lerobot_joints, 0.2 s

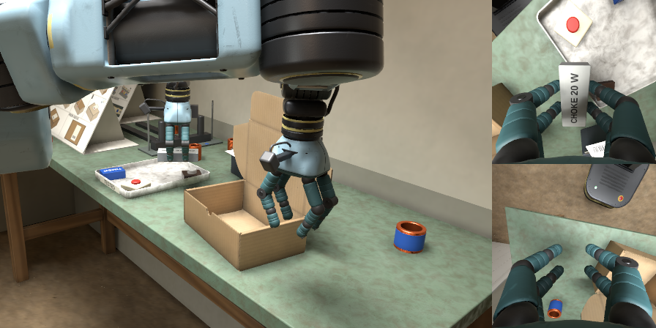R joints 107 53 -116 113 94 -74 -53, 438 -210 146, 0 0 -100, -34 94 0, 32, tips 19 -24 131, 19 24 131, -19 24 131, -19 -24 131. L joints 54 59 -59 98 -108 91 98, 481 313 99, 0 0 -100, 44 90 0, 32, tips 19 25 130, 19 -24 131, -19 -24 131, -19 25 131. Torso joints 758. Base. Camera 12 -720 454, 52 79 -32, 84 -53 4
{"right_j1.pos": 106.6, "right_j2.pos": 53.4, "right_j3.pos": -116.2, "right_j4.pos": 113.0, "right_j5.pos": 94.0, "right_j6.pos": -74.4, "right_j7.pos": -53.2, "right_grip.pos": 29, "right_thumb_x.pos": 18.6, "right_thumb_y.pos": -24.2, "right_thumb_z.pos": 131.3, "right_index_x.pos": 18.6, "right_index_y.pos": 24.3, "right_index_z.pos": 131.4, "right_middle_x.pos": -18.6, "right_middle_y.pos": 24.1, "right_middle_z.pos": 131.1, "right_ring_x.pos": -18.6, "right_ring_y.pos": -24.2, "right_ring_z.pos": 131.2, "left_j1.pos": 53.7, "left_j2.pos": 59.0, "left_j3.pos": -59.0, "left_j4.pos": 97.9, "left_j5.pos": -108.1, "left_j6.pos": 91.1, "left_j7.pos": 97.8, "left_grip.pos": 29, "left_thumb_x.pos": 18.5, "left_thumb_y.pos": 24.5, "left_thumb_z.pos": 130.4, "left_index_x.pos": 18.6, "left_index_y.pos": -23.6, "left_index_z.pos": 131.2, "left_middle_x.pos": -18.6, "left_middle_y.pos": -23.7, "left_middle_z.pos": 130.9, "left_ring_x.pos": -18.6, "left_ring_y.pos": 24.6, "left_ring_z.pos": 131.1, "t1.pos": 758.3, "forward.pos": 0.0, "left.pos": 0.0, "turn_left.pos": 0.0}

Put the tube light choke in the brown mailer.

{"right_j1.pos": 106.6, "right_j2.pos": 53.5, "right_j3.pos": -116.2, "right_j4.pos": 113.1, "right_j5.pos": 94.0, "right_j6.pos": -74.4, "right_j7.pos": -53.2, "right_grip.pos": 29, "right_thumb_x.pos": 18.6, "right_thumb_y.pos": -24.1, "right_thumb_z.pos": 131.4, "right_index_x.pos": 18.6, "right_index_y.pos": 24.2, "right_index_z.pos": 131.5, "right_middle_x.pos": -18.6, "right_middle_y.pos": 24.1, "right_middle_z.pos": 131.2, "right_ring_x.pos": -18.6, "right_ring_y.pos": -24.3, "right_ring_z.pos": 131.3, "left_j1.pos": 56.5, "left_j2.pos": 49.3, "left_j3.pos": -61.2, "left_j4.pos": 100.7, "left_j5.pos": -110.8, "left_j6.pos": 95.6, "left_j7.pos": 115.4, "left_grip.pos": 15, "left_thumb_x.pos": 18.5, "left_thumb_y.pos": 8.6, "left_thumb_z.pos": 125.6, "left_index_x.pos": 18.6, "left_index_y.pos": 0.5, "left_index_z.pos": 121.3, "left_middle_x.pos": -18.6, "left_middle_y.pos": 0.7, "left_middle_z.pos": 121.2, "left_ring_x.pos": -18.6, "left_ring_y.pos": -0.2, "left_ring_z.pos": 121.5, "t1.pos": 758.1, "forward.pos": -0.1, "left.pos": 0.0, "turn_left.pos": 0.0}
